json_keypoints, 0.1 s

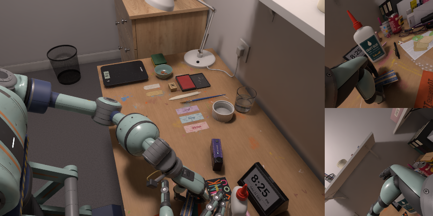R 495 -248 298, 56 83 1, 83 -55 10, 96, tips 15 -12 123, 21 106 124, 4 106 125, -13 107 122. L 554 -143 21, 0 -9 -100, -89 45 -4, 15, tips 17 -25 106, 17 -66 108, 6 -43 72, -10 -41 64. Camera 358 -503 807, 20 70 -69, 96 -28 0
{"right": {"points": [428.2, -347.5, 297.3, 446.9, -215.6, 292.3, 542.8, -279.7, 303.7], "thumb": [14.9, -12.0, 123.1], "index": [21.1, 105.6, 124.2], "middle": [3.9, 106.3, 125.3], "ring": [-12.6, 106.7, 121.6]}, "left": {"points": [553.8, -132.0, 140.6, 538.1, -134.8, 20.4, 569.1, -150.5, 21.8], "thumb": [16.9, -24.8, 106.4], "index": [17.4, -65.7, 107.9], "middle": [6.3, -43.5, 72.4], "ring": [-10.1, -40.5, 64.2]}}

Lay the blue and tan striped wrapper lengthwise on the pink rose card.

{"right": {"points": [428.4, -347.5, 297.1, 447.0, -215.6, 292.2, 543.0, -279.7, 303.7]}, "left": {"points": [557.4, -126.9, 142.4, 538.7, -133.7, 22.8, 569.8, -148.4, 23.7], "thumb": [16.8, -24.3, 106.6], "index": [17.2, -64.9, 107.7], "middle": [6.3, -43.6, 72.4], "ring": [-10.1, -40.5, 64.4]}}
